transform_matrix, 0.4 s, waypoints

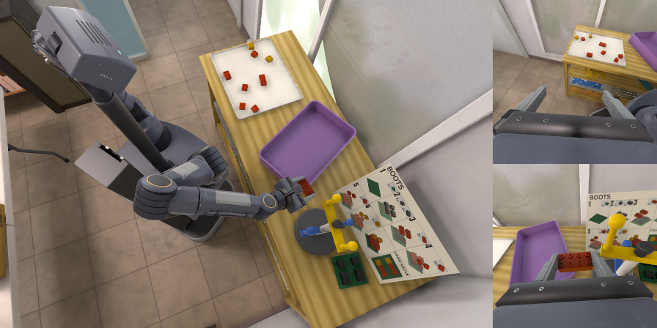R 179 -544 284, 77 -39 -51, -46 -89 -1, 62. L 216 424 317, 71 -34 -62, -43 -90 0, 110. Base. Camera -153 -482 1156, 31 18 -94, 55 -83 2
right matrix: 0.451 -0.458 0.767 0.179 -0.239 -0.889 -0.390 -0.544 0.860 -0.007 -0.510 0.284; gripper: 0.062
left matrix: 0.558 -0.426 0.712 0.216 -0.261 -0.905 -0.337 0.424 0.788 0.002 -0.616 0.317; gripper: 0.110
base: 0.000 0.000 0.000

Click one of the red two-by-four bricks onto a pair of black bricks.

right matrix: 0.393 -0.546 0.740 0.056 -0.260 -0.838 -0.480 -0.618 0.882 -0.004 -0.471 0.273; gripper: 0.052
left matrix: 0.559 -0.426 0.711 0.216 -0.260 -0.905 -0.337 0.424 0.787 0.003 -0.617 0.317
